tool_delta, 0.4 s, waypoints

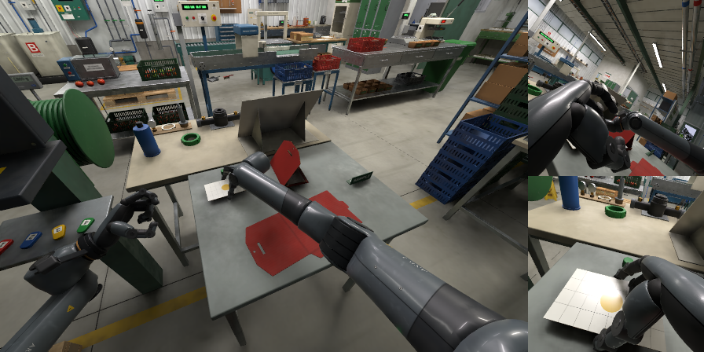R -148 557 556, -41 90 -15, -28 3 96, 62, tips 17 -6 123, 28 100 124, 6 44 75, -13 40 67. L -260 387 295, 98 12 18, 11 41 -90, 23, tips 17 -19 108, 26 -73 109, 6 -44 75, -13 -40 67. Base. Camera 1394, 0 67 75, 100 0 0

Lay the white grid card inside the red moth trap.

R502499498500500500485t501510502i500494502m500500497r500500497 L498499500t500500500i500500500m500500500r500500501 B500500500
